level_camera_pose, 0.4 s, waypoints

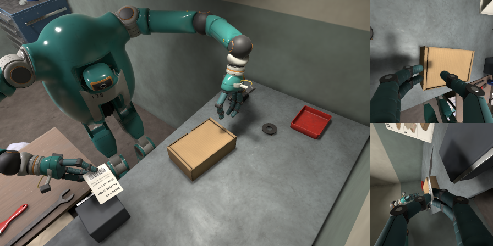R -357 625 410, 94 33 2, -33 94 0, 0, tips 0 -7 145, 12 5 147, -12 7 146. L 88 621 619, -20 92 -34, -72 -38 -58, 34, tips 0 26 146, 12 -24 146, -12 -25 147. Base. Camera 1614, -7 72 69, 99 10 0
R411656353594533502467594500000t500500500i500500500m500500500 L522655405480592466428462442034t500500500i500500500m500500500 B500500500

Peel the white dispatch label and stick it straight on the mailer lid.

R428654361594534501466594500000t500504499i500494497m500496498
